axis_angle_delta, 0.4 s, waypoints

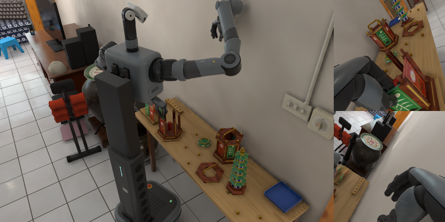R 519 -222 750, 1 -1 -100, 40 92 0, 38, tips 17 20 123, 26 74 125, 6 74 124, -13 40 67. L 333 93 151, 2 -11 -99, -23 97 -11, 2, tips 16 -37 124, 24 -55 125, 6 -56 124, -14 -43 57. Base. Camera -812 -994 1345, 60 54 -59, 65 -76 -4

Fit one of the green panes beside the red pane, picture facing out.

right position: 0.0 0.0 0.0; gripper: 3.8; thumb: 0.0 0.0 0.0; index: 0.0 0.0 0.0; middle: 0.0 -0.1 0.0; ring: 0.0 0.0 0.0
left position: 0.3 1.0 4.5; rotation: 0.04 0.09 1.00 3.3; gripper: 1.5; thumb: 0.0 0.7 0.0; index: 0.1 -0.9 0.0; middle: 0.0 -0.7 0.0; ring: 0.0 0.1 0.3
base: 0.0 0.0 0.0
